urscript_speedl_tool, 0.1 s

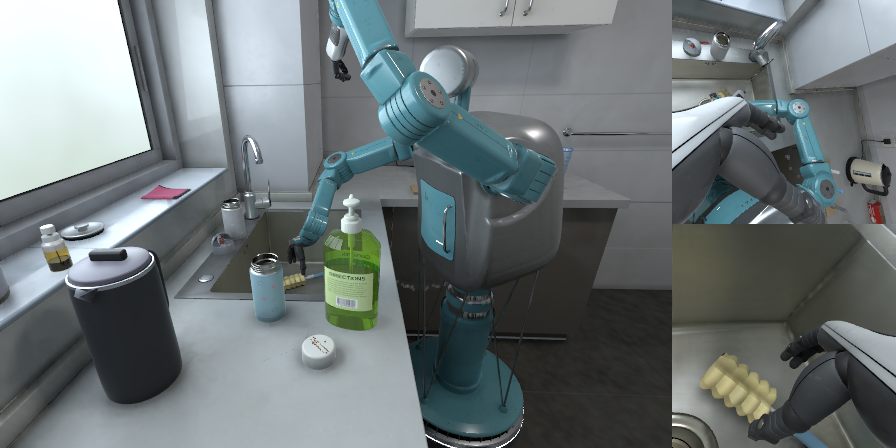R -147 614 1068, -6 100 -3, -52 0 86, 80, tips 15 0 125, 21 94 126, 4 95 126. L 58 -56 914, 60 25 76, 64 -72 -27, 96, tips 15 10 124, 21 -102 125, 4 -105 126. Base. Camera 695, -1 39 92, 100 1 0

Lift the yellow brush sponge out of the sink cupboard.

speedl(in_tool([0.003, 0.001, 0.057, 0.00, 0.06, 0.00]), a=5) # right
rq_move(55) # right
set_thumb([-0.001, 0.029, 0.001]) # right
set_index([-0.001, -0.029, 0.001]) # right
set_middle([0.000, -0.025, 0.000]) # right
speedl(in_tool([0.000, 0.000, 0.000, 0.00, 0.00, 0.00]), a=5) # left
rq_move(0) # left
set_thumb([0.000, 0.000, 0.000]) # left
set_index([0.000, 0.000, 0.000]) # left
set_middle([0.000, 0.000, 0.000]) # left
set_base([0.000, 0.000, 0.00])
